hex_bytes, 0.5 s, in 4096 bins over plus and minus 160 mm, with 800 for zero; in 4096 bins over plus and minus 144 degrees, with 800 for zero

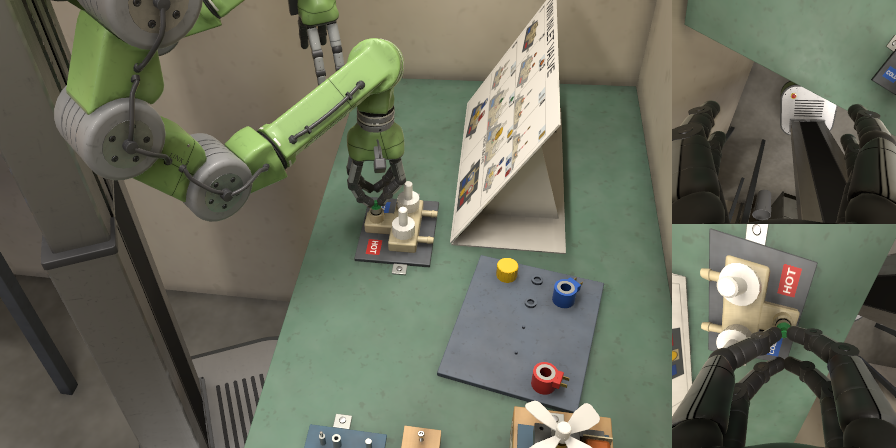R -6 834 949, -6 100 -1, -100 -6 -8, 3, tips 18 -9 147, 18 10 147, -18 6 146, -18 -6 146. L -90 718 1208, 0 100 0, 25 0 -97, 126, tips 18 74 147, 18 -74 147, -18 -74 147, -18 74 147. Base. Camera 908, -6 69 72, 100 9 0

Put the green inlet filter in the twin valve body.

8007F787D800800800FFF800800800800800800800800800800800800800800800800800800000800800800800800800800800800800800800800800800
